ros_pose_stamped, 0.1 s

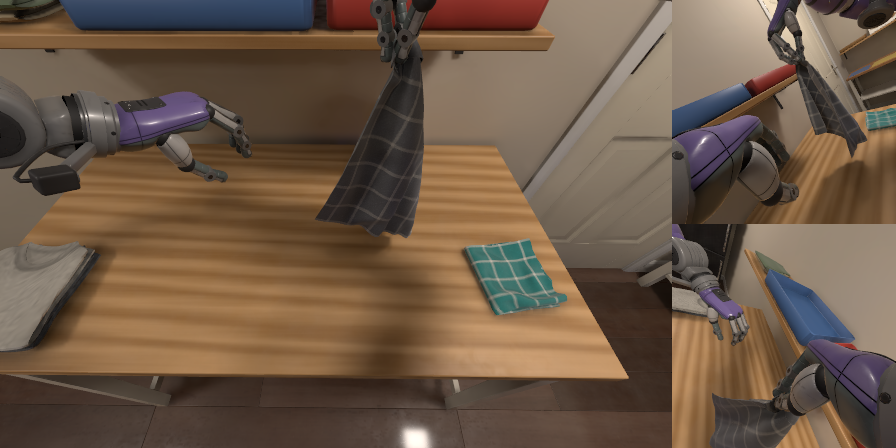R 495 -62 1202, 0 0 -100, 71 70 0, 0, tips 13 39 125, 22 49 125, 5 51 126, -12 47 122. L 479 154 1059, 25 -35 -90, -64 64 -43, 33, tips 15 -23 125, 21 -71 125, 4 -71 125, -13 -71 121. Base. Head 0 52. Camera 158 0 1317, 62 0 -78, 0 -100 0
right_pose: {position: {x: 0.4945, y: -0.0624, z: 1.2023}, orientation: {x: 0.385, y: 0.923, z: -0.003, w: 0.000}}
right_gripper: {position: 0.0000}
right_thumb: {thumb_x: 0.0127, thumb_y: 0.0391, thumb_z: 0.1248}
right_index: {index_x: 0.0223, index_y: 0.0490, index_z: 0.1253}
right_middle: {middle_x: 0.0045, middle_y: 0.0507, middle_z: 0.1264}
right_ring: {ring_x: -0.0121, ring_y: 0.0469, ring_z: 0.1218}
left_pose: {position: {x: 0.4793, y: 0.1539, z: 1.0592}, orientation: {x: -0.364, y: 0.905, z: -0.216, w: 0.051}}
left_gripper: {position: 0.0334}
left_thumb: {thumb_x: 0.0149, thumb_y: -0.0226, thumb_z: 0.1247}
left_index: {index_x: 0.0209, index_y: -0.0709, index_z: 0.1252}
left_middle: {middle_x: 0.0039, middle_y: -0.0711, middle_z: 0.1254}
left_ring: {ring_x: -0.0125, ring_y: -0.0713, ring_z: 0.1215}
base: {forward: 0.0000, left: 0.0000, turn_left: 0.000}
head: {pan: 0.001, tilt: 0.899}

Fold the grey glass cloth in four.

right_pose: {position: {x: 0.4946, y: -0.0624, z: 1.2024}, orientation: {x: 0.385, y: 0.923, z: -0.003, w: 0.000}}
right_thumb: {thumb_x: 0.0183, thumb_y: 0.0703, thumb_z: 0.1105}
right_index: {index_x: 0.0191, index_y: 0.0314, index_z: 0.1170}
right_middle: {middle_x: 0.0049, middle_y: 0.0401, middle_z: 0.1209}
right_ring: {ring_x: -0.0121, ring_y: 0.0476, ring_z: 0.1218}
left_pose: {position: {x: 0.4753, y: 0.1456, z: 1.0536}, orientation: {x: -0.401, y: 0.883, z: -0.243, w: 0.001}}
left_thumb: {thumb_x: 0.0149, thumb_y: -0.0223, thumb_z: 0.1248}
left_index: {index_x: 0.0209, index_y: -0.0708, index_z: 0.1252}
left_middle: {middle_x: 0.0038, middle_y: -0.0719, middle_z: 0.1257}
left_ring: {ring_x: -0.0127, ring_y: -0.0712, ring_z: 0.1218}
base: {forward: 0.0000, left: 0.0001, turn_left: 0.000}
